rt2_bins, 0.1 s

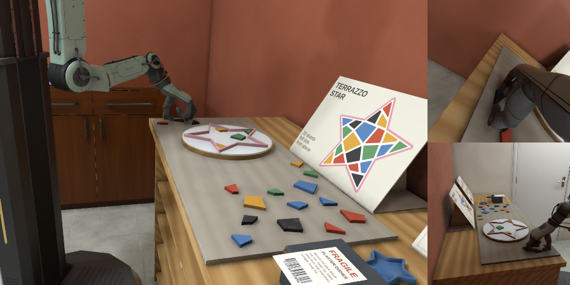R 344 341 13, 0 0 -100, 97 26 0, 25, tips 22 26 129, 22 87 130, 8 53 90, -13 48 80. Base. Camera 564 -989 409, -5 94 -34, 99 8 7

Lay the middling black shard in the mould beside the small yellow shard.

0 128 128 128 128 128 128 214 128 128 128 128 127 128 128 128 128 128 128 128 128 128 128
